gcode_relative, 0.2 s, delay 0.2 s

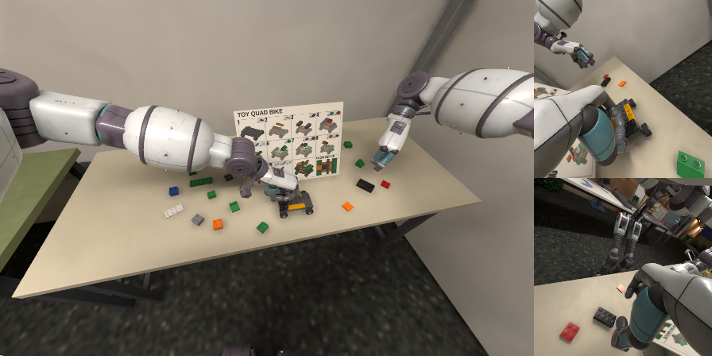R 722 -356 128, 0 -1 -100, -85 53 -1, 26, tips 24 26 133, 25 90 135, 9 55 93. L 574 -12 51, 2 -6 -100, -25 97 -6, 0, tips 24 -50 130, 28 -65 132, 9 -54 87. Base. Head 6 51. Camera 215 8 607, 63 7 -77, 11 -99 0

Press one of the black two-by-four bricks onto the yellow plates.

T2 G91 G1 X-0.1 Y-0.2 Z5.3 A0.0 B0.0 C0.0 S0.3
T2 M100 (thumb) 0.0 -1.9 0.1
T2 M100 (index) 0.0 1.2 0.1
